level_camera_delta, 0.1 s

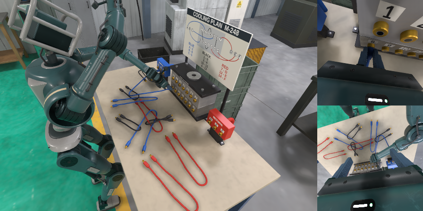R -198 321 895, 0 100 0, -43 0 90, 110. L 86 746 1027, 61 74 29, 43 0 -90, 16. Base. Camera 808, 0 67 75, 100 -1 0

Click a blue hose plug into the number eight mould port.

R503501501500500500500 L508501503500501499484 B500500500
